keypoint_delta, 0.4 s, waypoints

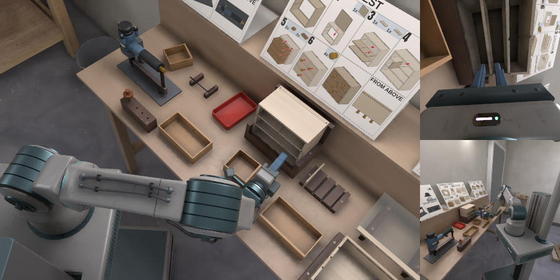R 245 934 491, 63 7 78, 8 -100 2, 20. Base. Camera 1030, 3 86 51, 100 -4 0

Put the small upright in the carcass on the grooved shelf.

R514435490504597428547603425 B500500500
